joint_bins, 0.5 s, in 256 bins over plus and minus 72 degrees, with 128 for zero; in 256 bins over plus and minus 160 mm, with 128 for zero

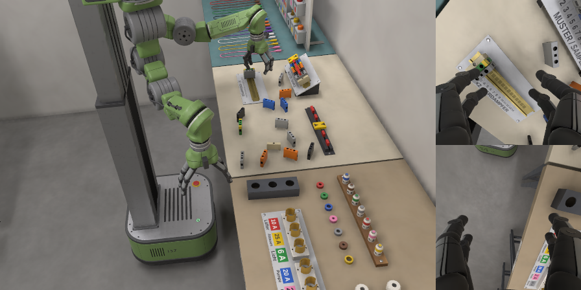R joints 69 -23 81 56 117 151 36, 221 -561 142, 0 0 -100, 98 22 0, 126, tips 18 -74 147, 18 74 147, -18 74 147, -18 -74 147. L joints -2 -19 76 48 132 127 -84, 503 190 84, 5 4 -100, 75 -66 1, 90, tips 18 52 146, 18 -54 147, -18 -45 146, -18 45 146. Torso joints 750. Base. Camera 257 -1462 1057, 1 76 -65, 99 -8 -7

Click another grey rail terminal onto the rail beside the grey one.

128 128 128 128 128 128 128 255 128 128 128 128 128 128 128 128 128 128 128 128 129 143 125 111 145 109 45 171 128 126 128 128 132 128 128 128 128 128 128 128 128 128 128 128
